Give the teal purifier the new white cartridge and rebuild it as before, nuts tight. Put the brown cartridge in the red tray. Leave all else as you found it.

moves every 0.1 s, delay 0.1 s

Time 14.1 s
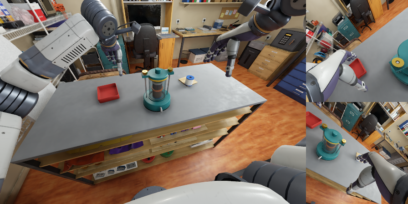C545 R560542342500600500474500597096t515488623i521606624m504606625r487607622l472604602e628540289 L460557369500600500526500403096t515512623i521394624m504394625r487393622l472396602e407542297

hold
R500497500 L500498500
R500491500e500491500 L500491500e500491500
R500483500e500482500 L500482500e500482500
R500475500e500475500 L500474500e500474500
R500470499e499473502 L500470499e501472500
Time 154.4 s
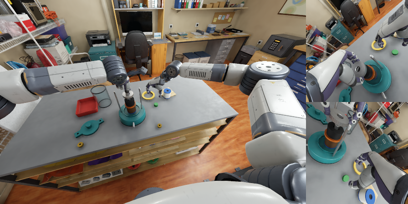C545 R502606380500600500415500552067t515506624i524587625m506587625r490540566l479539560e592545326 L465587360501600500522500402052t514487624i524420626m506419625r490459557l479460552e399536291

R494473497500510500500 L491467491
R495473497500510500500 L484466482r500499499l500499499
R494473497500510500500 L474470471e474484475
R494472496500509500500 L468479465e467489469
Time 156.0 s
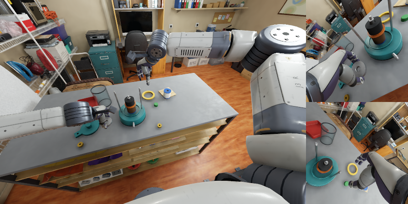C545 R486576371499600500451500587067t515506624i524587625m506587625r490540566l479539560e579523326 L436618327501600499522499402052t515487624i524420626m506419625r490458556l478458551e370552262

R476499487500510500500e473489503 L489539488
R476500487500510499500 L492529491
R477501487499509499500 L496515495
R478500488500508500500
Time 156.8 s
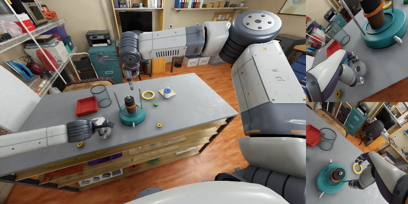C545 R469575362500600500472500596067t515506624i524587625m506587625r490540566l479539560e559517328 L432630324501600500522499402052t515487624i524420626m506419625r490458556l478458551e368558258

R489500494500504500500
R490500495500504500500 Lt501477496r500499499
hold
R497500498
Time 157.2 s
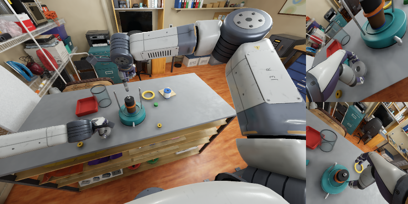C545 R465575360500600500478500597067t515506624i524587625m506587625r490540566l479539560e554517328 L432630324501600499522499402052t515487624i524420626m506419625r490457556l478458551e368558258

Re500496499
hold
hold
hold
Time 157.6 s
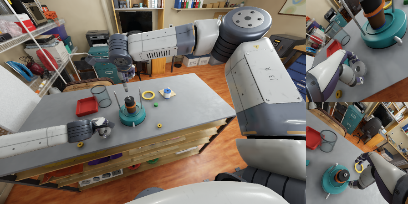C545 R465576360500600500477500597067t515506624i524587625m506587625r490540566l479539560e554516327 L432631324501600500522499402052t515487624i524420626m506419625r490457556l478458551e368558258

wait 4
R500500501
hold
hold
hold
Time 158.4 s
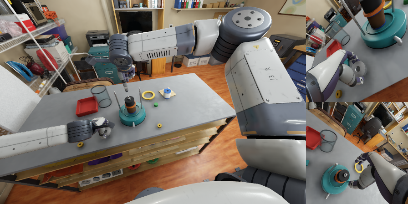C545 R465576360500600500477500597067t515506624i524587625m506587625r490540566l479539560e554516327 L433631324501600500522499402052t515487624i524420626m506419625r490457556l478458551e368558258

R500508499 L500508500500499499500
R500517499 L500515500500499498500
R500527499500501500500 L500518500
R500532501 L500513501
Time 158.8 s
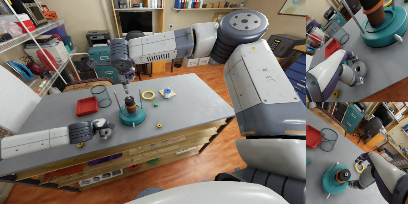C545 R465581360500600500478500598067t515506624i524587625m506587625r490540566l479539560e553519329 L433635324502600499523499403052t515487624i524420626m506419625r490457556l478458551e369561258

R500534500e496514505 L500508500
R500535500e496514505
R500534499e495514505 L500501499
R500533500e496515505
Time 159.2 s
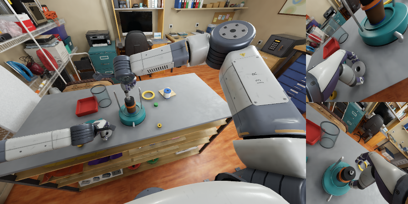C545 R465594360500600500478500598067t515506624i524587625m506587625r490540566l479539560e552524331 L432636324502600500523499403052t515487624i524420626m506419625r490457556l478458551e369562259

R500528500
R500522500
R499511500
hold
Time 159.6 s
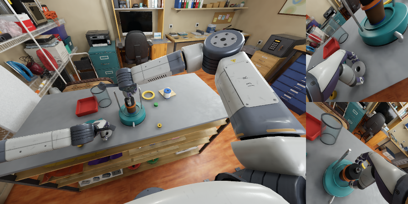C545 R465603360500600500478500598067t515506624i524587625m506587625r490540566l479539560e551528332 L433636324502600500523499403052t515487624i524420626m506419625r490457556l478458551e369562258

R500500501
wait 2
R500500500t500505500i500495500m500495500 L500501500t501488499i499506499m500505499
Lt500499500i500500501m500501500
Rt500505500m500495500 Lt500502500i500498500m500498500
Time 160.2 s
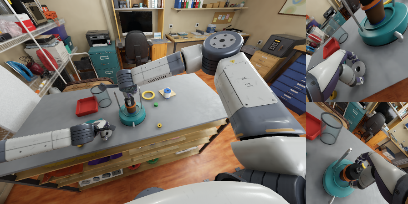C545 R465603360500600500478500598060t515509624i524584625m506584625r490540566l479539560e551528332 L433636324502600500523499403054t515488624i524420626m506419625r490457556l478458551e369562258

Rt500505500i500495500m500495500 L500500500t500504500i500496500m500496500
Rt500504500i500495500m500495500 L500496501t500510500i500489499m500489500r500501502l500501501
Rt500504500i500495500m500495500 L500491501t500513500i500486499m500484500r500502506l501503503
Rt500499500i500499500m500495500 L500487501t500509500i500491500m500489500r500501504l500501504
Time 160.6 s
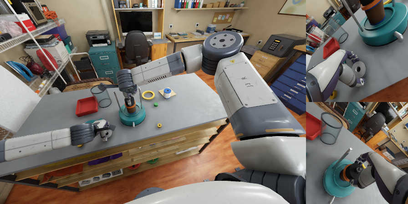C545 R465603360500600500478500598052t515512624i524579626m506579625r490540566l479539560e551528332 L433635324502600500523499403073t515497625i524410625m506409625r490458558l478459552e369561258

Rt500505500i500498500m500498500 L500486500t500503500m500497500r500503504l500501503e498490499
Rt501514498i499494499m500495498r500500497l500500498 L500483500m500502500r500501505l500499504e500490500
Rt501523496i499490498m500492497 L501481501l501501504e500488501
Rt501522496i499490498m500491497l501500497 L501478502l501501504
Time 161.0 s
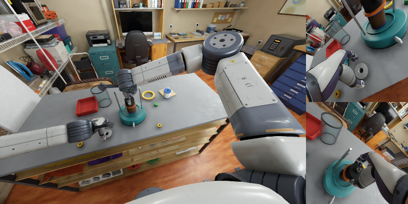C545 R465603360500600500478500598049t515514624i524578625m506578625r490540564l479539558e551529332 L433629324502600500523499403079t514500624i524406626m506406625r490460564l478460557e368558258

Rt501522496i499487498m500488497r500500497l501501497 L502477502r500500502
L502475502r500500501
R500498500r500500497l500500497 L503474503
R500490500t501522496r500500497l500500498 L503473504
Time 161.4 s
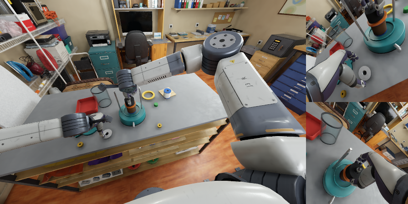C545 R465603360500600500478500598049t515514624i524578625m506578625r490540561l479540555e551528332 L433620325502600500523499403079t514500624i524406626m506406625r490460566l479461559e368553258

R500479500 L504472505
R500468500m500489498r500501497l500501498 L504473504e503485504
R500461500e505480493 L505472504e502483505
R500457500e505478492 L504472504
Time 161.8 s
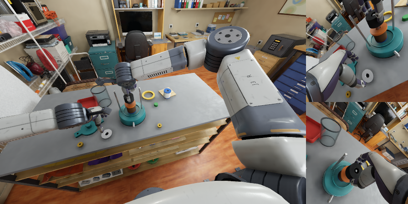C545 R465592360500600500478500598049t515514624i524578625m506578625r491541558l479540553e552523330 L435609326502600500523499403079t514500625i524406626m506406625r490460566l479461559e369548259

R501456500r499501498l500501499e505478492 L504472504
R503457499e508481492 L503472505500500501500
R509459499499499500500e514482492 L504472505
R526471499499496500500e532489493 L504473505
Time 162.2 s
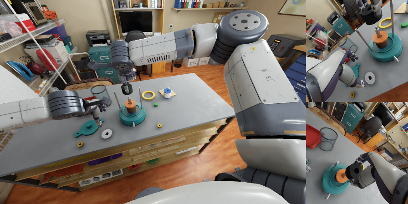C545 R467576360500600500478500598048t515514624i524578625m506577625r490542556l478541552e555516327 L436598328502600500523499403079t514500625i524406626m506406625r490460566l479461559e370542260

R544483498500493500500r500502499l500501499e551496493 L505473504
R557495497500490500500e564504491 L505473505
R561501496500489500500e567511488 L507472507
R559512496500489500500e565518486 L507473508
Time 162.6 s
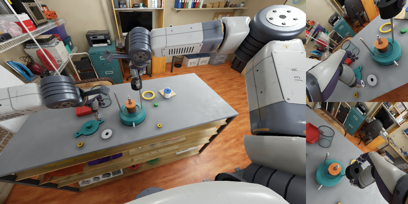C545 R486572359500600500467500594048t515514624i524578625m506577625r490543555l478542551e577516324 L438588330502600500523499403079t514500625i524406626m506406625r490460566l479461559e371537262

R552523496500488500500e559523485 L508475508
R543538497499488500500e549527487 L508476510
R533548498499488500500e538530490 L510478512
R523555499499489500500e526531495 L513481515500500501500
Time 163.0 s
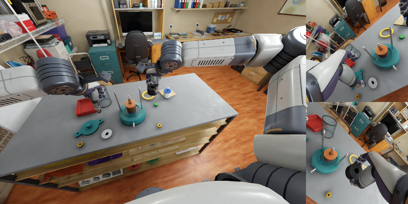C545 R503584357500600500453500588048t515514624i524578625m506577625r490543555l478542551e596526319 L441579334501600500523499403079t514500625i524406626m506406625r490460566l479461559e375532266

R517558499500489500500e517531498 L515484517
R513559499500490500500e514528499 L516487518
R513559499500490500500 L516490518
R513558499500491500500 L517494519
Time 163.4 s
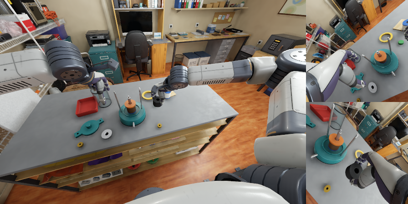C545 R509606357500600499441500581048t515514624i524578625m506577625r490543555l478542551e602537318 L447573340500600499523499403079t514500625i524406626m506406625r490460566l479461559e381529272

R512555499500491500500 L519497520
R510544499500493500500 L519500521
R507532500500494500500e502512500 L519501521
R504517500e501504500 L518503520
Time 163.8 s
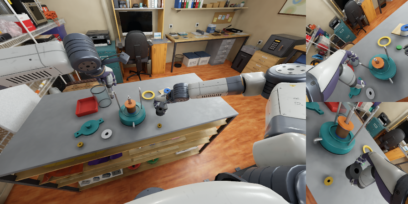C545 R513624356500600499433501574048t515514624i524578625m506577625r490543555l478542551e604546318 L454572348501600499523499403079t514500625i524406626m506406625r490460566l479461559e388528280

L517505519
L516506518501500501500
L516505518
L514504515
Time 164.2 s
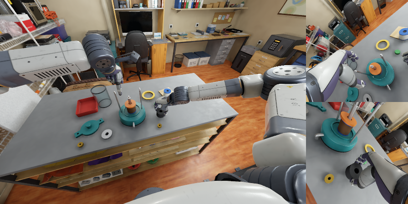C545 R513626357500600499432501573048t515514624i524578625m506577625r490543555l478542551e604546318 L461575355500600500523500403079t514500625i524406626m506406625r490460566l479461559e396529287

L511503511500500500500
L508503509
L507502508
L505501506
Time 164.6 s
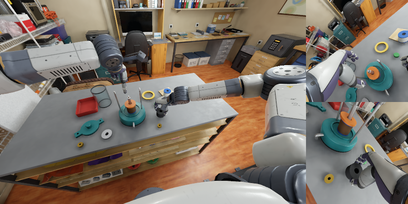C545 R513626357500600499432501573048t515514624i524578625m506577625r490543555l478542551e604546318 L465576359500600500523500403079t514500625i524406626m506406625r490460566l479461559e400530290

R500500500
hold
L500500499
hold
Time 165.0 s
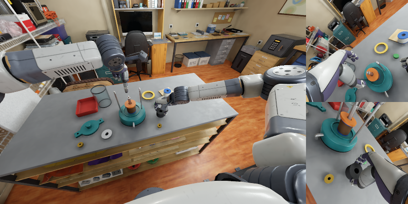C545 R513626357500600499432501573048t515514624i524578625m506577625r490543555l478542551e604546318 L465576360500600500523500403079t514500625i524406626m506406625r490460566l479461559e401530290

hold
hold
R500508501501500500500 L500508500
R500515502 L500517499
R500518502 L499527499e497511501
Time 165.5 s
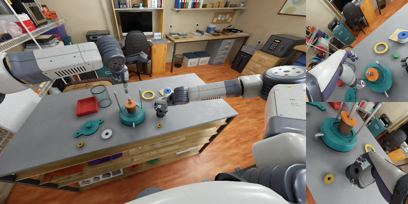C545 R513629357500600500432500573048t515514624i524578625m506577625r490543555l478542551e604548319 L465579360500600500522500403079t514500625i524406626m506406625r490460566l479461559e400531291

R500514501 L499532499e497512501
R500508500 L499535499500501500500e498514502
L500535499
R500500500 L500534500
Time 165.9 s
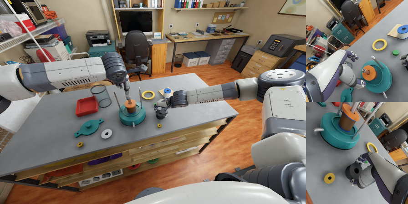C545 R513632357500600500432500573048t515514624i524578625m506577625r490543555l478542551e603550319 L465591359500600500522500402079t514500625i524406626m506406625r490460566l479461559e399536291

L500535500
L501535500
L500534500e501516503
L500528500e501511502
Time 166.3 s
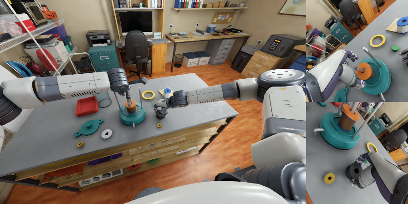C545 R513632357500600500432500573048t515514624i524578625m506577625r490543555l478542551e603550319 L465604360500600500522500402079t514500625i524406626m506406625r490460566l479461559e400543293

L500521500
L500512499
hold
hold
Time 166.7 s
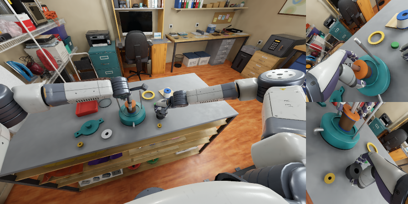C545 R513632357500600500432500573048t515514624i524578625m506577625r490543555l478542551e603550319 L465610359500600500522500402079t514500625i524406626m506406625r490460566l479461559e400546293

hold
Rt502517498i499491499m500491498 Lt501496500i500504500m500505500
Rt501506500i500497500m500497500
Rt500499500i500501500m500501500 Lt500496500i500504500m500505500
R500498500t499497500i500503500m500503500 Lt500496500i500504500m500505500
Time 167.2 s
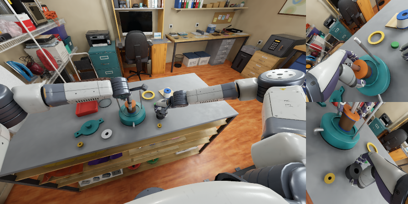C545 R513632357500600500432500573051t516513625i524579625m506578626r490543555l478542551e603550319 L465610359500600500522500402071t515497624i524410626m506411625r490460566l479461559e400546293

R500491500t499496500i500505500m500505500 Lt500496500i500504500m500505500
R500481501t500491500i500510500m500511500r500498504l500498503 Lt500496500i500504500m500505500
R501470506500501500500t500493500i500508500m500509500l500499503 Lt500496500i500504500m500505500
R504466513500504500500t500496500m500505500r500498507l501498506e503480496 Lt500501500i500504500m500499500
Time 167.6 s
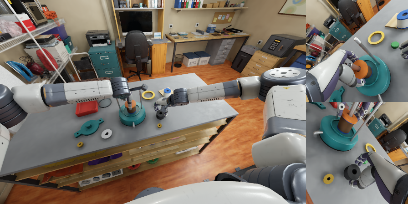C545 R513626358500600500432500574067t515506625i524588625m506588626r490542558l478541553e604547318 L465610359500600500522500402064t515493624i524414626m506415625r490460566l479461559e400546293

R509471529500509500500i500501500r500500504l501499503 Lt500499500i499500500m500501500
R514482543500514500500r500500503l501498504 L501500500t500491500i499503500m500505499r500499499l500500499
R517489553500516500500r500500502l501499503 Lt501482499i499508500m500509499r500500497l500500498
R517492554500517500500r500500502e488496508 Lt501478498i499511499m500512498l501500497
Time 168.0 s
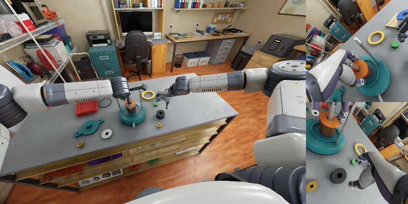C545 R518617372500600500445500583069t515505625i524589625m506588626r490541563l479539558e603542319 L465610359500600500522500402062t515491625i524415626m506415625r490460565l479461558e400545293

R518492555500517500500r500500502l500500502e485496510 L500500500r500500497
R517492554500517500500r500500502e483497511 L500498500t501478497i499512499m500512498r500500497l501499497
R517493554500517500500e482499511 L500490500r500500497
R516494550500515499500r500499501e479499512 L500479500r500500497l500500498
